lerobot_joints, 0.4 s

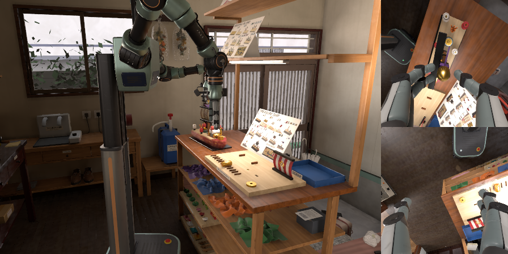R joints -28 137 122 116 -43 -58, 411 -361 363, 0 0 -100, 0 100 0, 126, tips 0 -75 146, 12 74 147, -12 74 147. L joints 6 69 96 70 -98 -131, 429 535 316, -1 0 -100, 73 69 -1, 36, tips 0 27 146, 12 -26 147, -12 -26 147. Torso joints 880. Base. Camera 335 -1398 593, -2 97 -24, 100 2 -1
{"right_j1.pos": -28.0, "right_j2.pos": 136.6, "right_j3.pos": 121.8, "right_j4.pos": 116.3, "right_j5.pos": -42.6, "right_j6.pos": -57.7, "right_grip.pos": 100, "right_thumb_x.pos": 0.0, "right_thumb_y.pos": -74.9, "right_thumb_z.pos": 145.6, "right_index_x.pos": 11.5, "right_index_y.pos": 73.6, "right_index_z.pos": 146.7, "right_middle_x.pos": -11.5, "right_middle_y.pos": 73.6, "right_middle_z.pos": 146.7, "left_j1.pos": 6.2, "left_j2.pos": 68.7, "left_j3.pos": 95.7, "left_j4.pos": 69.6, "left_j5.pos": -98.4, "left_j6.pos": -131.3, "left_grip.pos": 28, "left_thumb_x.pos": 0.0, "left_thumb_y.pos": 27.1, "left_thumb_z.pos": 145.6, "left_index_x.pos": 11.5, "left_index_y.pos": -25.9, "left_index_z.pos": 146.6, "left_middle_x.pos": -11.5, "left_middle_y.pos": -25.8, "left_middle_z.pos": 147.0, "t1.pos": 880.1, "forward.pos": 0.0, "left.pos": 0.0, "turn_left.pos": 0.0}

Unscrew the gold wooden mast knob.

{"right_j1.pos": -28.0, "right_j2.pos": 136.6, "right_j3.pos": 121.7, "right_j4.pos": 116.3, "right_j5.pos": -42.6, "right_j6.pos": -57.8, "right_grip.pos": 100, "right_thumb_x.pos": 0.0, "right_thumb_y.pos": -74.9, "right_thumb_z.pos": 145.6, "right_index_x.pos": 11.5, "right_index_y.pos": 73.6, "right_index_z.pos": 146.8, "right_middle_x.pos": -11.5, "right_middle_y.pos": 73.6, "right_middle_z.pos": 146.8, "left_j1.pos": 6.3, "left_j2.pos": 68.6, "left_j3.pos": 95.7, "left_j4.pos": 69.4, "left_j5.pos": -98.6, "left_j6.pos": -133.3, "left_grip.pos": 21, "left_thumb_x.pos": 0.0, "left_thumb_y.pos": 22.1, "left_thumb_z.pos": 145.6, "left_index_x.pos": 11.5, "left_index_y.pos": -20.9, "left_index_z.pos": 146.6, "left_middle_x.pos": -11.5, "left_middle_y.pos": -19.8, "left_middle_z.pos": 147.0, "t1.pos": 880.1, "forward.pos": 0.0, "left.pos": 0.2, "turn_left.pos": 0.0}
